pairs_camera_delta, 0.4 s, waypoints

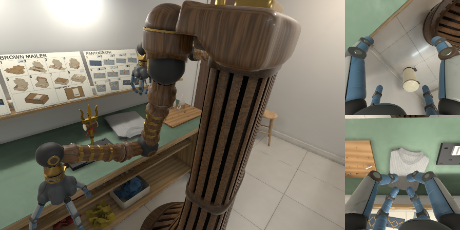R -213 -163 1335, -12 87 48, -99 -10 -7, 39, tips 0 -29 179, 29 0 179, 0 29 179, -29 0 179. L -431 382 769, -10 89 44, 56 -32 76, 195, tips 0 110 179, 110 0 179, 0 -110 179, -110 0 179. Base. Camera 791, 10 -89 -45

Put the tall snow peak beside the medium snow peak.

R: position x=+59 y=-14 z=+88 rotation rx=-0.6 ry=+0.3 rz=-0.5 grip=-1 thumb thumb_x=+0 thumb_y=+0 thumb_z=+0 index index_x=+0 index_y=+0 index_z=+0 middle middle_x=+0 middle_y=+0 middle_z=+0 ring ring_x=+0 ring_y=+0 ring_z=+0 | L: position x=+2 y=-2 z=+0 rotation rx=-0.1 ry=-0.1 rz=+0.1 | base forward=+0 left=+0 turn_left=+0.0
